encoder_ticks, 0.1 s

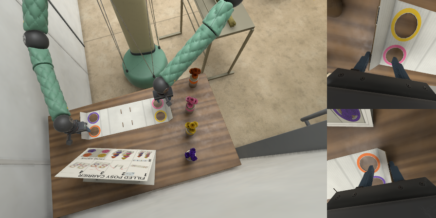R joints 44 25 -46 61 -134 85 15, 919 -293 45, 0 0 -100, 12 -99 0, 44. L joints 71 39 -107 88 73 -61 -116, 765 212 44, 0 0 -100, 12 -99 0, 61. Torso joints 938. Base. Camera 1168 248 1059, -32 -4 -95, 9 99 -7
2552,2336,1524,2746,519,3017,2215,44,2852,2486,828,3054,2882,1355,726,61,938,0,0,2048

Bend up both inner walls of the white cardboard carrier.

2550,2336,1523,2750,516,3013,2218,4,2852,2485,828,3052,2883,1354,725,21,938,0,0,2048
